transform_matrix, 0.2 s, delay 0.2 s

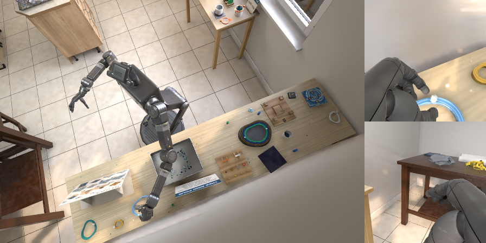R 426 -328 178, 49 49 -72, 87 -27 40, 96, tips 15 -12 123, 21 106 124, 4 106 125, -13 107 122, -28 104 102. L 601 592 61, 45 -48 -75, -55 -81 19, 13, tips 15 -27 125, 16 -67 126, 6 -43 74, -10 -40 66, -22 -39 59. Base. Camera 200 774 1588, -18 -29 -94, -71 70 -7
right matrix: 0.001 0.872 0.489 0.426 0.828 -0.275 0.489 -0.328 0.561 0.405 -0.722 0.178; gripper: 0.096; thumb: 0.015 -0.012 0.123; index: 0.021 0.106 0.124; middle: 0.004 0.106 0.125; ring: -0.013 0.107 0.122; little: -0.028 0.104 0.102
left matrix: 0.702 -0.549 0.454 0.601 -0.326 -0.814 -0.480 0.592 0.633 0.189 -0.751 0.061; gripper: 0.013; thumb: 0.015 -0.027 0.125; index: 0.016 -0.067 0.126; middle: 0.006 -0.043 0.074; ring: -0.010 -0.040 0.066; little: -0.022 -0.039 0.059
base: 0.000 0.000 0.000

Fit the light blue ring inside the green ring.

right matrix: -0.001 0.871 0.491 0.426 0.828 -0.275 0.489 -0.328 0.561 0.407 -0.721 0.178
left matrix: 0.704 -0.548 0.451 0.609 -0.324 -0.814 -0.482 0.593 0.632 0.194 -0.751 0.050; thumb: 0.015 -0.027 0.124; index: 0.015 -0.067 0.126; little: -0.021 -0.039 0.059
